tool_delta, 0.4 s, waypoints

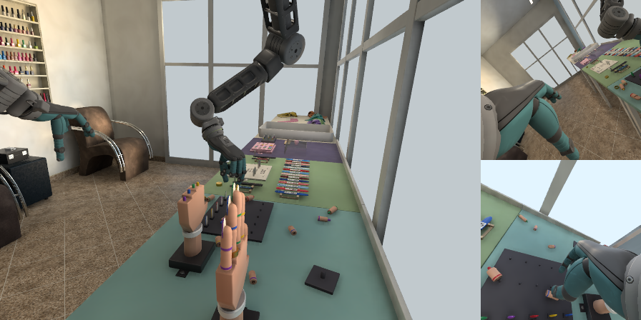R -17 297 801, 1 100 0, 81 -1 -59, 18, tips 15 24 124, 15 69 125, 6 43 74, -10 40 66. L -433 178 728, 6 94 33, -17 34 -93, 96, tips 15 12 123, 24 -105 124, 6 -106 125, -10 -40 66. Camera 425, 1 28 96, 100 -2 0

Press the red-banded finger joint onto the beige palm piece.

R574482535501500517498t500500501i500500500m500500500r500500500 L500500500500500500500t500500500i500500500m500500500r500500500
